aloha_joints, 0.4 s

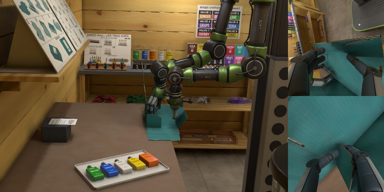R joints -21 6 74 -13 -95 -26, 486 -81 816, 31 21 -93, 60 72 36, 0, tips 0 1 141, 12 14 147, -12 11 147. L joints -12 -7 92 7 -86 -97, 367 43 867, -23 -70 -68, 21 64 -74, 54, tips 0 36 145, 12 -35 147, -12 -35 146. Torso joints 771. Base. Camera 629 1788 1422, -5 -96 -27, -100 4 3
[-0.205, -0.117, 1.602, 0.130, -1.503, -1.697, 0.42, 0.000, 0.036, 0.145, 0.012, -0.035, 0.147, -0.012, -0.035, 0.146, -0.363, 0.103, 1.297, -0.232, -1.657, -0.448, 0.00, 0.000, 0.001, 0.141, 0.012, 0.014, 0.147, -0.012, 0.011, 0.147, 0.771, 0.000, 0.000, 0.000]

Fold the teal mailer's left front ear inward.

[-0.144, -0.106, 1.621, 0.143, -1.526, -1.622, 0.44, 0.000, 0.036, 0.146, 0.012, -0.036, 0.147, -0.012, -0.035, 0.146, -0.363, 0.120, 1.252, -0.233, -1.646, -0.447, 0.00, 0.000, 0.025, 0.125, 0.012, -0.016, 0.132, -0.012, -0.016, 0.132, 0.770, 0.000, 0.000, 0.000]
